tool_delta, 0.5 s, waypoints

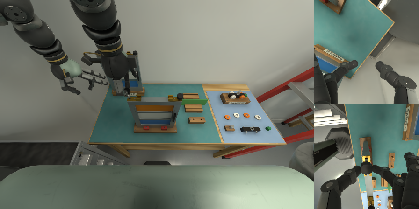R -114 287 270, 1 100 2, 2 -2 100, 19, tips 0 -19 144, 23 81 144, 0 17 146, -23 81 144. L -341 359 337, 1 100 0, -87 1 -50, 35, tips 0 28 145, 23 -101 131, 0 -25 146, -23 -102 129. Base. Head 0 55. Camera 647, 0 82 57, 100 0 0

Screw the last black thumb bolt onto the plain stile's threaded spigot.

R497501501500500500485t500514494i500500500m500478491r500500500 L501496499500500500501t500500500i500497497m500500500r500500500 B500500500
